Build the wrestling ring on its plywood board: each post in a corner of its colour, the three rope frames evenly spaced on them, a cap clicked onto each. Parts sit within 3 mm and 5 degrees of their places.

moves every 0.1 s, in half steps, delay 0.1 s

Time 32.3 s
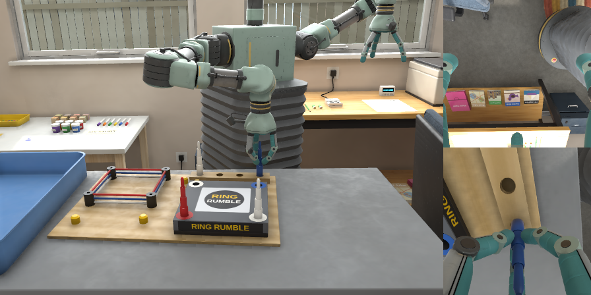C520 R525609526500600500575500567011t500487646i513507646m489506647e450542517 L642548618500600500411500454142t500582647i571459647m429459647e650499683

R494416481
R491414459500506500500
R487436423500516500500
R485472397500526500500
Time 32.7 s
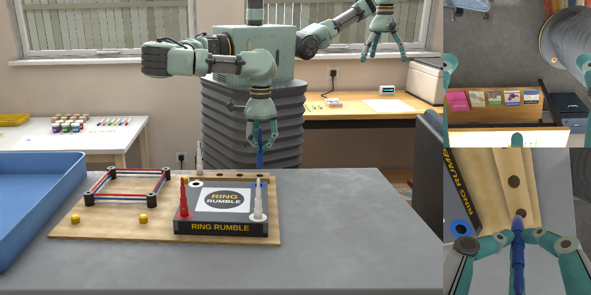C520 R524597523500600500575500566011t500487646i513507646m489506647e449535517 L642548618500600500411500454142t500582647i571459647m429459647e650499683

R484504384500528500500
R484518395500524500500
R489520418500516500500t500510495i488493493m514493492e550492486
R491514446498510499500t500512494i486492492m515492491
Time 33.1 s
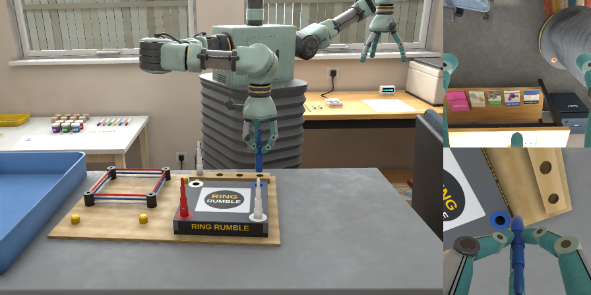C520 R522594504500600500585500553011t500487646i513507646m489506647e448534518 L642548618500600500411500454142t500582647i571459647m429459647e650499683

R495508473t500509496i489494494m512494494
hold
hold
Rm512494493
